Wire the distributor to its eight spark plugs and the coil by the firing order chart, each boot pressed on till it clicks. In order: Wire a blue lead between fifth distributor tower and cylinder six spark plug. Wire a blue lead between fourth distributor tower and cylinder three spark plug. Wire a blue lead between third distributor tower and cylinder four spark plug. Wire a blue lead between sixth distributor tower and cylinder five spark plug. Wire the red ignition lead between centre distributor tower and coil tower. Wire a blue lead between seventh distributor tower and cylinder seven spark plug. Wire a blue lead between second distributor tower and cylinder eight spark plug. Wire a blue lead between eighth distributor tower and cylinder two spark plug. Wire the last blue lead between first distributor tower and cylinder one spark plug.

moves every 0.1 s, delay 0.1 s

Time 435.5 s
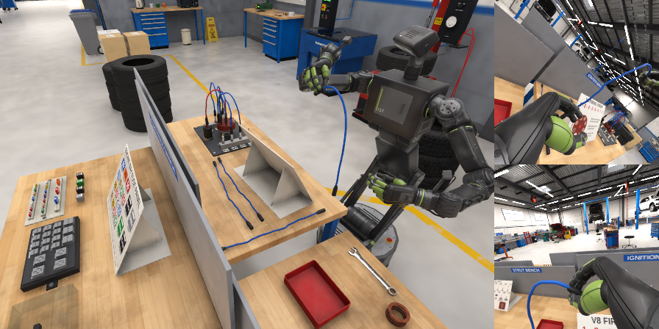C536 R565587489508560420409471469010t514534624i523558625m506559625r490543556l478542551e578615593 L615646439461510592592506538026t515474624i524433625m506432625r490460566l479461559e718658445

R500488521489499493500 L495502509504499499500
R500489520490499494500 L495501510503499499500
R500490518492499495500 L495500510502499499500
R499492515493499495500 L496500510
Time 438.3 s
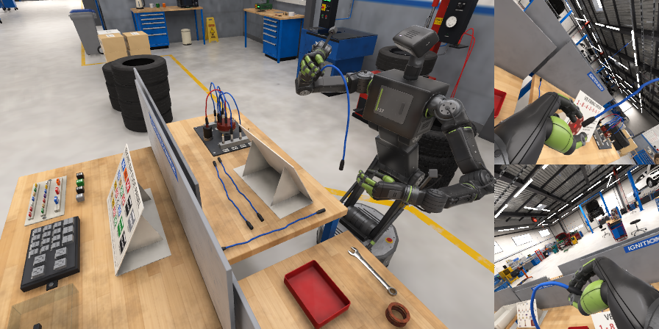C536 R565578503518534408405480474010t514534624i524557625m506559625r490543556l478542551e577623605 L610648447460504591591501540026t515474624i524433625m506432625r490460566l479461559e718661446

hold
hold
hold
hold
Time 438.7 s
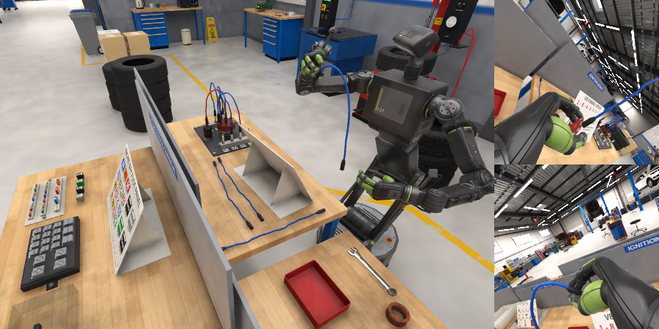C536 R565578503518534408405480474010t514534624i524557625m506559625r490543556l478542551e577623605 L610648447460504591591501540026t515474624i524433625m506432625r490460566l479461559e718661446

hold
Rt504518494
hold
hold
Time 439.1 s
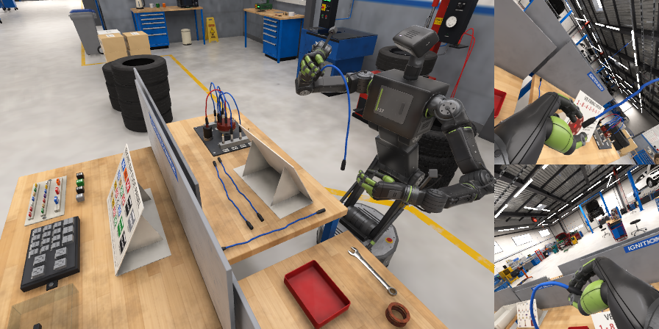C536 R565578503518534408405480474010t515534624i524557625m506559625r490543556l478542551e577623605 L610648447460504591591501540026t515474624i524433625m506432625r490460566l479461559e718661446

hold
hold
hold
L492497507498499499500t500502500i500498500m500498500
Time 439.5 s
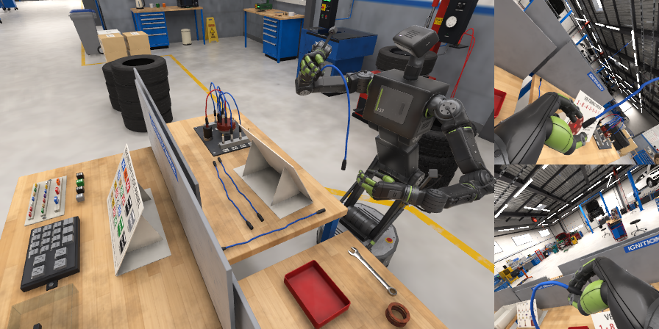C536 R565578503518534408405480474010t515534624i524557625m506559625r490543556l478542551e577623605 L610648447460504591591501540026t515474624i524433625m506432625r490460566l479461559e718661446

L483495514496498499500e490494496
L477494519495498498500
L475495521494498498500
L479497522496498499500
